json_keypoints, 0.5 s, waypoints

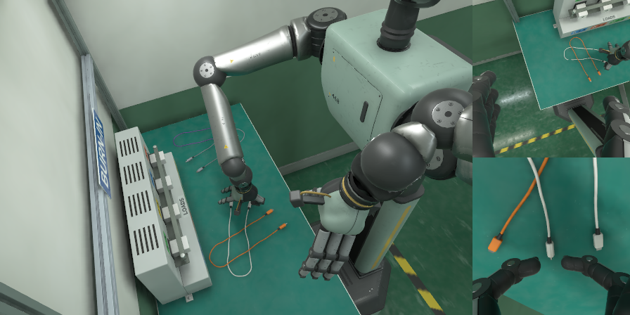R 387 -141 43, -9 -15 -98, 82 -57 1, 22, tips 0 -21 129, 23 103 129, 0 19 131, -23 103 129. L 378 270 546, 32 -18 -93, -36 -93 5, 126, tips 0 76 145, 23 -74 147, 0 -74 147, -23 -74 147. Base. Camera 555 506 1110, -15 -63 -76, -94 33 -10
{"right": {"points": [397.8, -122.3, 161.4, 369.3, -128.8, 43.1, 404.2, -152.7, 43.6], "thumb": [0.0, -21.2, 129.1], "index": [23.0, 102.9, 128.8], "middle": [0.0, 18.8, 130.9], "ring": [-23.0, 102.9, 128.8]}, "left": {"points": [340.2, 291.4, 657.4, 351.9, 202.3, 549.4, 404.7, 338.3, 541.8], "thumb": [0.0, 75.8, 144.9], "index": [23.0, -74.1, 146.5], "middle": [0.0, -74.1, 146.5], "ring": [-23.0, -74.1, 146.5]}, "base": [0.0, 0.0, 0.000]}

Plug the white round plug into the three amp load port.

{"right": {"points": [393.7, -126.6, 130.1, 365.4, -133.7, 11.8, 399.9, -157.4, 12.4], "thumb": [0.0, -20.2, 128.8], "index": [23.0, 102.8, 128.9], "middle": [0.0, 17.8, 130.9], "ring": [-23.0, 102.8, 128.9]}, "left": {"points": [340.4, 291.1, 657.6, 352.1, 202.1, 549.5, 404.9, 338.1, 542.0]}, "base": [0.0, -0.1, 0.000]}
